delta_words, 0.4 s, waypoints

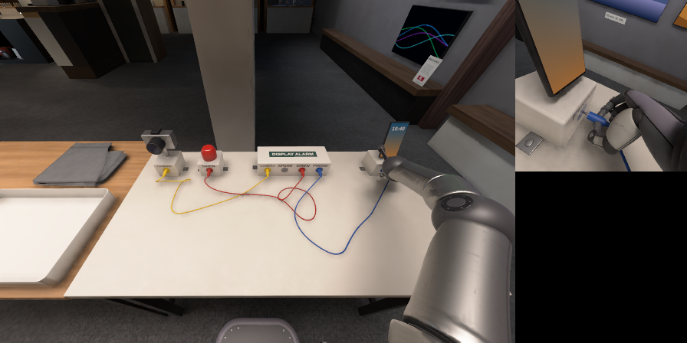R 531 537 493, 2 86 51, 100 0 -4, 3, tips 14 27 90, 15 46 92, 5 38 52, -8 37 47. Base. Head 0 46. Camera 569, 0 72 69, 100 0 0

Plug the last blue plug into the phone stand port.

R left 5 away 14 tipaway 0 close 3t502513493i504484488m500500500r500500499 B500500500
